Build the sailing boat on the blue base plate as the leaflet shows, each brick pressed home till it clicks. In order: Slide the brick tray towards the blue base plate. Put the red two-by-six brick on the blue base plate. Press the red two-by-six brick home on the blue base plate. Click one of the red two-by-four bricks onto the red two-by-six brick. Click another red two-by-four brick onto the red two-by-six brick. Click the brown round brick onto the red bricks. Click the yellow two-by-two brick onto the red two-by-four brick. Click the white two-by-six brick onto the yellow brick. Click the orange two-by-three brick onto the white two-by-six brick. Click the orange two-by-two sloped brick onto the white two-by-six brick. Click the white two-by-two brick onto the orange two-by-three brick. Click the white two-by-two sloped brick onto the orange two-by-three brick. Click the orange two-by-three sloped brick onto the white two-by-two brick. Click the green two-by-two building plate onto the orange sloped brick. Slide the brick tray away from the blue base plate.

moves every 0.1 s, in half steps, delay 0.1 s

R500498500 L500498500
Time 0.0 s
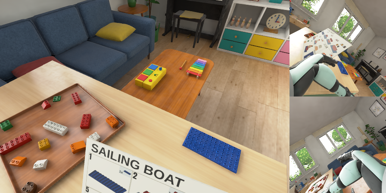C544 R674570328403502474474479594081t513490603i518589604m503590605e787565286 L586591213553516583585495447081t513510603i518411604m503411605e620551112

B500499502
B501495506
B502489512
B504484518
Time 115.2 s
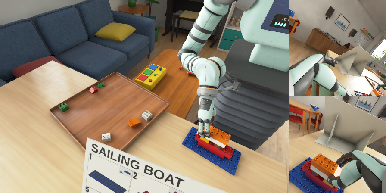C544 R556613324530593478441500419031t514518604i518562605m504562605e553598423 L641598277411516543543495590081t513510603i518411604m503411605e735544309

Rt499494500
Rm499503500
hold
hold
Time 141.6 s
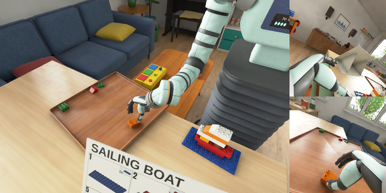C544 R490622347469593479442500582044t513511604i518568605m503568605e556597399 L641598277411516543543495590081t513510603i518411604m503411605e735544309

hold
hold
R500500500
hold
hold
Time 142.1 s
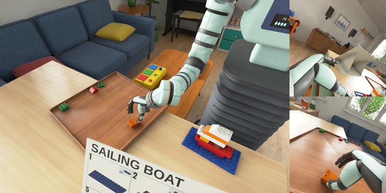C544 R490623347469593479442500582044t513511604i518568605m503568605e556597399 L641598277411516543543495590081t513510603i518411604m503411605e735544309

hold
R499512502
R499526502
R499530502
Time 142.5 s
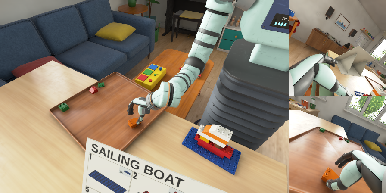C544 R490627347469593479442500582044t513511604i518568605m503568605e556597399 L641598277411516543543495590081t513510603i518411604m503411605e735544309

R499526502t500503500i500497500m500498500
R499520502t500509500i500492500m500492500
R499514502t500512500i500488500m500489500
R501506503t500511500i500489500m500489500
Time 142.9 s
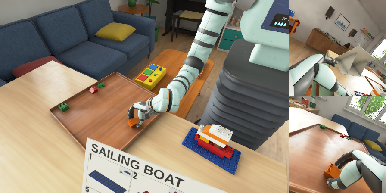C544 R490631347469593479442500582031t513518604i518561605m503561605e556597400 L641598277411516543543495590081t513510603i518411604m503411605e735544309

R501500503t500505499i500497499m500499500
Rt501516495i499491497m500497498
R499500502t502527491i499485495m500494497
Rt503527490i499483495m500492497
Rt503528490i499481494m500490497
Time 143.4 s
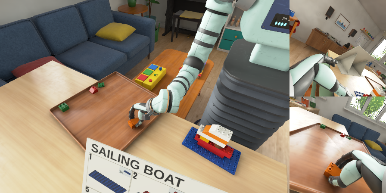C544 R490631347469593479442500582026t513521604i517559605m503560605e556597400 L641598277411516543543495590081t513510603i518411604m503411605e735544309

R498490504
R498482504m501490497
R499470502
R500462500
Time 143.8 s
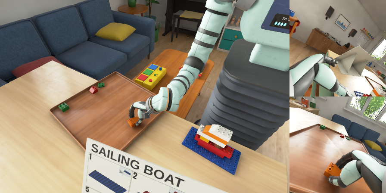C544 R490628347470593478442500582026t513520604i516559605m503559605e556597400 L641598277411516543543495590081t513510603i518411604m503411605e735544309

R501460503e499500493
R501464503
R499478502
hold
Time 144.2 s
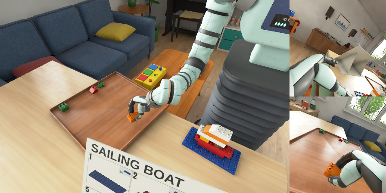C544 R490621347470593478442500582026t513520604i516559605m504559605e557597398 L641598277411516543543495590081t513510603i518411604m503411605e735544309

hold
hold
R523488493500480500500
R547476484500460500500
R557472482497452501500
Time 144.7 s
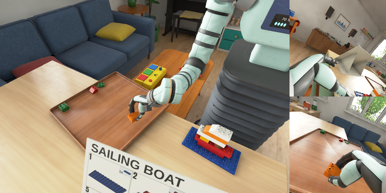C544 R495618345473593474431500572026t513520604i516559605m504559605e558598402 L641598277411516543543495590081t513510603i518411604m503411605e735544309

R559472481497450501500e497504551
R559472481500450500500e490500546
R557472480501450498500e488500541
R557472480499450497500e484498536
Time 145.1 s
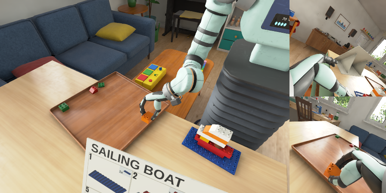C544 R507613340482592466411499545026t513520604i516558605m504559605e557599412 L641598277411515543543495590081t513510603i518411604m503411605e735544309

R558472478498448499500
R558470478498448499500t502528489
R560470479501450498500
R560470479500450500500e471490515
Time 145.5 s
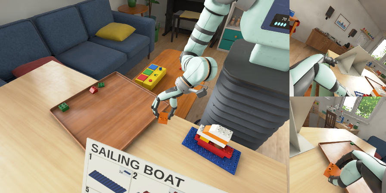C544 R522606334498593462400499504026t513521604i516559605m504559605e553598418 L641598277411516543543495590081t513510603i518411604m503411605e735544309

R558470478498448499500e463488514
R558470478499448497500e464488506
R558470478499450497500e466488498
R558470478498450499500e466486493
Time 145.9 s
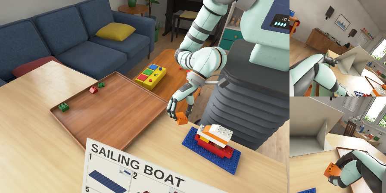C544 R536600329512592464406499466026t512521604i516559605m504559605e546595419 L641598277411516543543495590081t513510603i518411604m503411605e735544309

R559472476498448499500e466486487
R560474474501448498500e465484480
R561476477501450498500
R562480475499450497500
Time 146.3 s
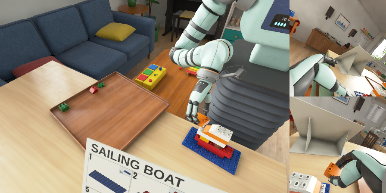C544 R548596324523593471423500437026t512521604i516559605m504559605e539592414 L641598277411516543543495590081t513510603i518411604m503411605e735544309

R561488477499454497500
R553502480498470499500
R542514484
R526520492
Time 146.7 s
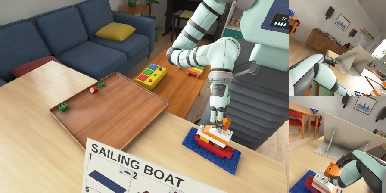C544 R561596319531592477442499418026t512521604i516559605m504559605e538592409 L641598277411516543543495590081t513510603i518411604m503411605e735544309

R512520499
R504512502
R499502502
hold
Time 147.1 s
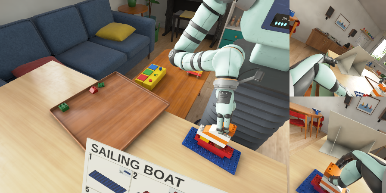C544 R564600318531592477442499418026t512521604i516559605m504559605e539593410 L641598277411516543543495590081t513510603i518411604m503411605e735544309

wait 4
R498496504
hold
hold
hold
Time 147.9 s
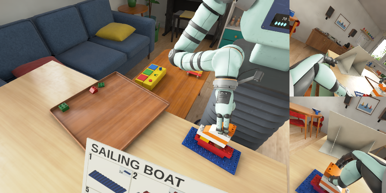C544 R564599318531592477442499418026t512521604i516559605m504559605e539592410 L641598277411516543543495590081t513510603i518411604m503411605e735544309

R501502503
R502506501503502499500
R501506503
R499502502
R497500501t501527490i501481494m500490497
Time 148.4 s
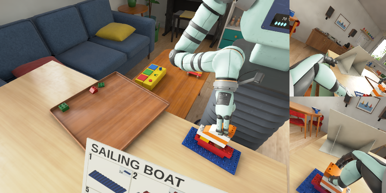C544 R564601318531592478442501419026t512521604i516559605m504559605e540593410 L641598277411516543543495590081t513510603i518411604m503411605e735544309

R497500501
R499500502
R503498503
hold
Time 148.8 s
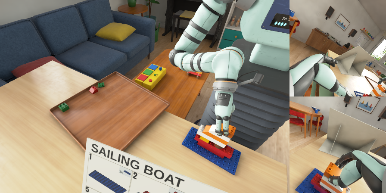C544 R564601318531592478441501419026t512521604i519558605m503559605e540593410 L641598277411516543543495590081t513510603i518411604m503411605e735544309

hold
R498498504
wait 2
R497498501
R497500501
R499504502t503528490i499482495
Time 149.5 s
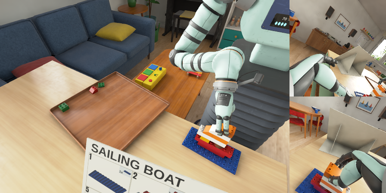C544 R564601318531592478442501419026t512521604i519558605m503559605e540593410 L641598277411516543543495590081t513510603i518411604m503411605e735544309

R500508504498500499500
R500512504496500498500
R499516502497500497500
R499518502
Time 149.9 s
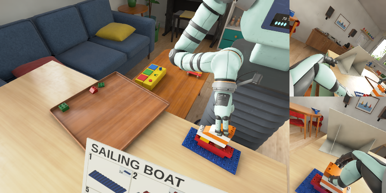C544 R564602318533591476441500419026t513521604i520558605m504559605e540593412 L641598277411516543543495590081t513510603i518411604m503411605e735544309

R501514503501500503500
R504512502503500508500t502521493i498486496m500493498
R502512501505500504500t500507499i499495499m500497500
R502510501503500497500t500499500i500501500m499500500e495498498
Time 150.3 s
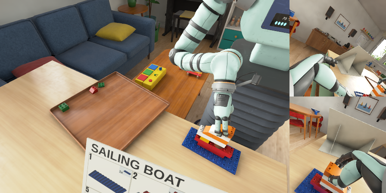C544 R564603318530593476441498419026t514521604i519559605m504560605e540593412 L641598277411516543543495590081t513510603i518411604m503411605e735544309

R501508503t499498500m500501500e494498499
R501500503t500498500i500501500m500501500
R501492503t500498500i500502500m500502500
R501488503t500494500i500505500m500506500
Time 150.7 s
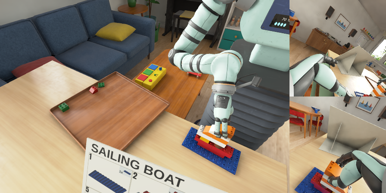C544 R564604318531592478441500419031t513518604i519561606m504561605e539593411 L641598277411516543543495590081t513510603i518411604m503411605e735544309

Rt500493500i499506500m500507500
Rt500495500m500505500
Ri499502500m500501500
Rm500499500
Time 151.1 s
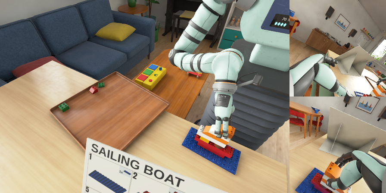C544 R564603318531592478441500419043t513512604i519567606m503568605e539593411 L641598277411516543543495590081t513510603i518411604m503411605e735544309

R498494504i499500500
R491474509
R482458516
R460458530500504504500
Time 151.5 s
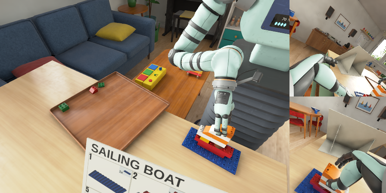C544 R561597321531592477441500419043t513511604i518567606m503567605e538592411 L641598277411515543543495590081t513510603i518411604m503411605e735544309

R437466546501510507500
R423482558500514509500
R417496563500516511500
R413506566500516511500
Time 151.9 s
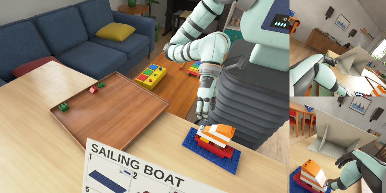C544 R546594331523594475434496425043t513511604i518567606m503567605e533588424 L641598277411516543543495590081t513510603i518411604m503411605e735544309

R414512564500516511500
R417512563501516512500
R417514563501516512500e492458582
R415514562501516512500e498456578
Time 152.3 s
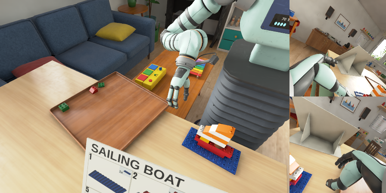C544 R526597345512595473426491433043t513511604i518567606m503567605e530580443 L641598277411516543543495590081t513510603i518411604m503411605e735544309

R414514564501516512500
R416514565501516512500
R417514563503516512500
R416514561503516512500
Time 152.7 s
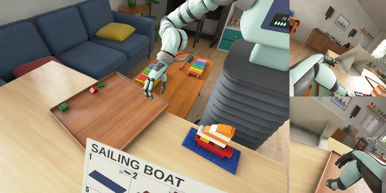C544 R506600359501596473420485442043t513511604i518567606m503567605e532572457 L641598277411516543543495590081t513510603i518411604m503411605e735544309

R416514561503516512500
R417514563504516511500
R417514563502516510500
R416514561503516512500
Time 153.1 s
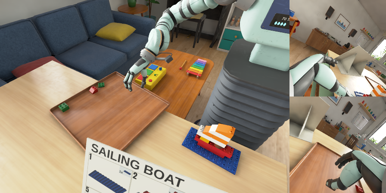C544 R487604372491597476415480452043t513511604i518567606m503567605e534566465 L641598277411516543543495590081t513510603i518411604m503411605e735544309

R416514561504516511500e502488514
R417514561504516511500e499488508
R416514561506518511500e498494504
R416516561504518511500
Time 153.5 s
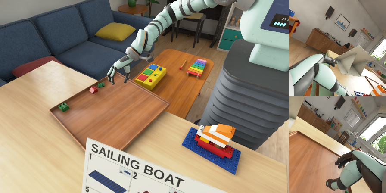C544 R465608387479596482411474463043t513511604i518567606m503567605e534563467 L641598277411516543543495590081t513510603i518411604m503411605e735544309

R416516561504516511500
R418516560506516511500
R419518558507516510500
R426522552505516509500
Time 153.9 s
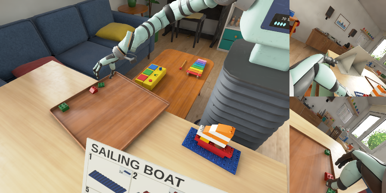C544 R448612399472595487409469471043t513511604i518567606m503567605e532564465 L641598277411516543543495590081t513510603i518411604m503411605e735544309

R436526544505514509500
R452532533
R470534524501504503500
R485520513
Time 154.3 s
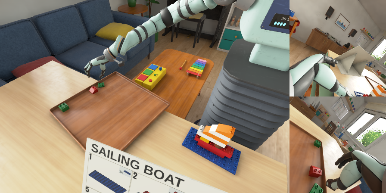C544 R437619407467594491409466476043t513511604i518567606m503567605e529566460 L641598277411516543543495590081t513510603i518411604m503411605e735544309

hold
hold
hold
hold
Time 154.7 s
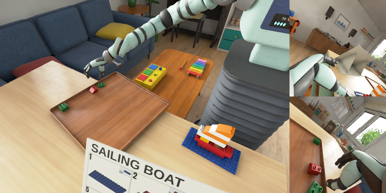C544 R436619408467594491409466477043t513511604i518567606m503567605e529567459 L641598277411516543543495590081t513510603i518411604m503411605e735544309

hold
R501498498
hold
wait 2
R503512499
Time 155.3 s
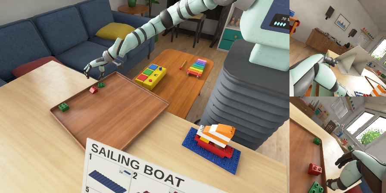C544 R436620407467594491409466477043t513511604i518567606m503567605e529567459 L641598277411516543543495590081t513510603i518411604m503411605e735544309

R503526499
R502528501
R502528501
R502522501
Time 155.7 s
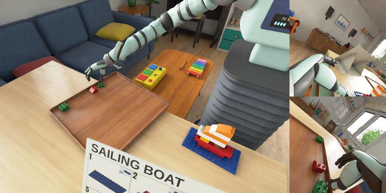C544 R436625407467594491409466477043t513511604i518567606m503567605e530571456 L641598277411516543543495590081t513510603i518411604m503411605e735544309

R502514501
R509506500
R515500500e510502507
R520500500t500499501e513504510
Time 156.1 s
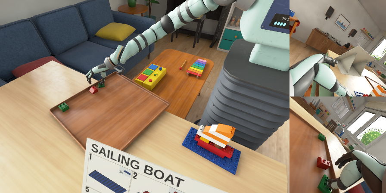C544 R438628407467594491409466477041t513513604i518567606m503567605e531572456 L641598277411516543543495590081t513510603i518411604m503411605e735544309

R521500498e516506509
R519500497t500497501
R516498498
R511488500t500495500
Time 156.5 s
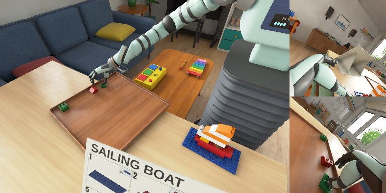C544 R442628406467594491409466477039t513515605i518567606m503567605e534573458 L641598277411516543543495590081t513510603i518411604m503411605e735544309

R504478500502500496500t500495500
R503476503504500486500t500498500
R506478505506500476500t500501500
R510484507506500472500
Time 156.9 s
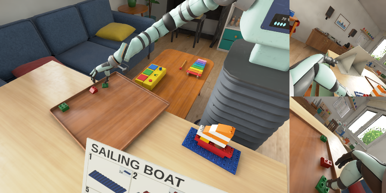C544 R443625407474596494407473476044t513511605i518567606m503567605e530566461 L641598277411516543543495590081t513510603i518411604m503411605e735544309

R514490508506500472500
R515496511509500471500
R513498510508498473500
R508498506503500484500
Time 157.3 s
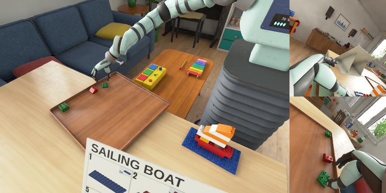C544 R447624409497600500403497475042t513512605i518567606m503567605e523556462 L641598277411516543543495590081t513510603i518411604m503411605e735544309

R504496502501500494500
hold
hold
hold
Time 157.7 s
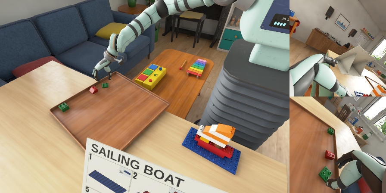C544 R447624409500600500403500475042t513512605i518567606m503567605e522555461 L641598277411516543543495590081t513510603i518411604m503411605e735544309

Rt500498500i500503500m500496499
Rt500491501i498511501m500485490
Rt500483500i496518500m501474476
Rt500481498i496516498m502475464
Rt500486497i497511497m502487470
Rt500492498m501495482
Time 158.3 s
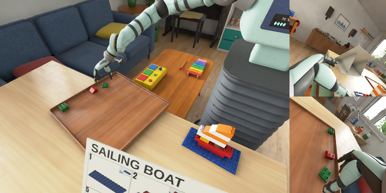C544 R447624409500600500403500475054t513495604i514585605m505538575e522555461 L641598277411516543543495590081t513510603i518411604m503411605e735544309

Rm500499493
Rm500499497
hold
Rm500500499
hold
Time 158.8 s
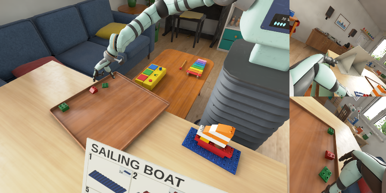C544 R447624409500600500403500475060t513490603i513588604m505536563e522555461 L641598277411516543543495590081t513510603i518411604m503411605e735544309

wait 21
Rt500504501i500497501
Rt501510500i500489498
Rt500513495i500483489
Rt500514489i500485487
Rt500512488i500491490
Rt500505493i500497496
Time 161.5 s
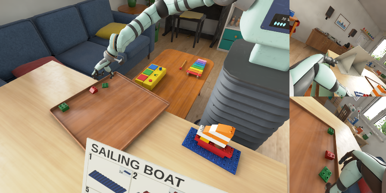C544 R447624409500600500403500475032t513508593i513568592m505536563e522555461 L641598277411516543543495590081t513510603i518411604m503411605e735544309

Rt500504496
Rt499502499i500498499m500500499
Rt500499500i500499500m500500499
R501510503500502500500t500499500m500501500
R501530503500504500500t500502500i500497500m500500499
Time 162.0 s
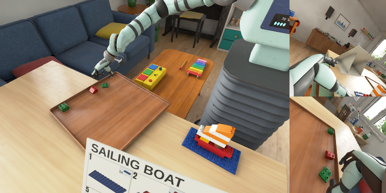C544 R447624409500600500403500475030t513510592i513567591m505537562e522556461 L641598277411516543543495590081t513510603i518411604m503411605e735544309

R499540502500506500500t500502499i500501500m500500501
R499542502500506500500
R502534501499506502500t500500499
R502524501499504502500
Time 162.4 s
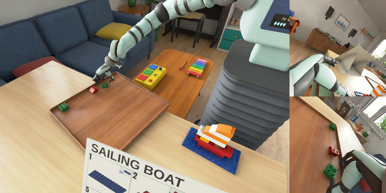C544 R447635409500600500402500480028t513511591i513567591m505537563e524563457 L641598277411516543543495590081t513510603i518411604m503411605e735544309

R502512501500502500500
hold
hold
Rt501500500i500499500
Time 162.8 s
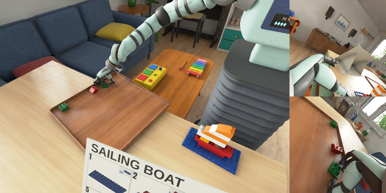C544 R447636409500600500402500480028t512512590i513568591m505537563e524564456 L641598277411516543543495590081t513510603i518411604m503411605e735544309

Rt502506500i501494500
Rt502511500i501488501
Rt502511500
R499502502t501508500i500495500
Rt500499500i500499500
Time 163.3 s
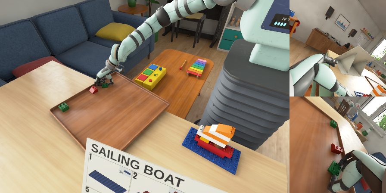C544 R447636409500600500402500480016t514519591i514560591m505537563e524564456 L641598277411516543543495590081t513510603i518411604m503411605e735544309

Rt499497499i500497499m500500498
Rt499499499i501495498m500500497
Rt500502499
Rt500504499i501494499m500500497
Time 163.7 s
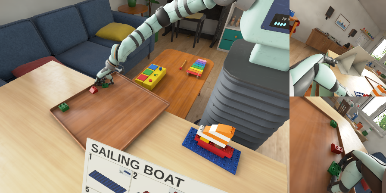C544 R447636409500600500402500480017t514518590i514558590m505537560e524564456 L641598277411516543543495590081t513510603i518411604m503411605e735544309

Rt501505499m500500497
Ri501493499
Rt500504499m500500497
hold
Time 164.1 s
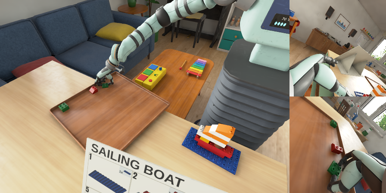C544 R447636409500600500402500480017t514518590i514558591m505537557e524564456 L641598277411516543543495590081t513510603i518411604m503411605e735544309

hold
R502498501m500500498
R502490501
R500482500
R500474500t500504498m500501498
